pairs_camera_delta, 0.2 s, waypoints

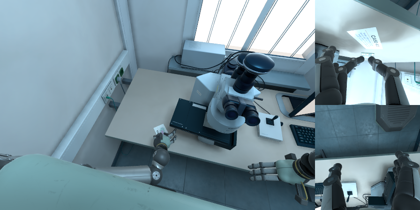R 462 292 561, 0 59 81, -97 -19 14, 126, tips 0 -75 145, 23 74 147, 0 74 147, -23 74 147. L 30 181 858, 5 -25 97, -100 6 7, 8, tips 0 10 145, 23 -80 144, 0 -15 146, -23 -82 143. Camera 867, 0 -59 -81

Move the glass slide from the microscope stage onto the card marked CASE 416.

R: position x=+0 y=+0 z=+0 rotation rx=+0.0 ry=+0.1 rz=+0.0 | L: position x=+4 y=-14 z=+20 rotation rx=-0.5 ry=-2.1 rz=-3.5 grip=-8 thumb thumb_x=+0 thumb_y=-6 thumb_z=-3 index index_x=+0 index_y=+1 index_z=+0 middle middle_x=+0 middle_y=+8 middle_z=-3 ring ring_x=+0 ring_y=+3 ring_z=+1
